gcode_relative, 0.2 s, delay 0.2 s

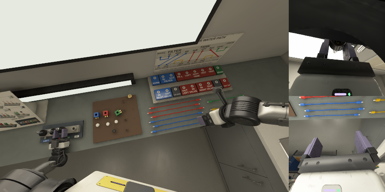R 370 -269 332, 7 5 -100, 52 -85 -1, 94. L 142 559 85, 94 31 12, -31 95 -1, 40. Base. Head 12 69. Camera 215 11 836, 36 8 -93, 21 -98 0

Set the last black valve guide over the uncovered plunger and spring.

T2 G91 G1 X-0.2 Y-0.6 Z-0.7 A-0.1 B0.5 C-0.3 S29.8
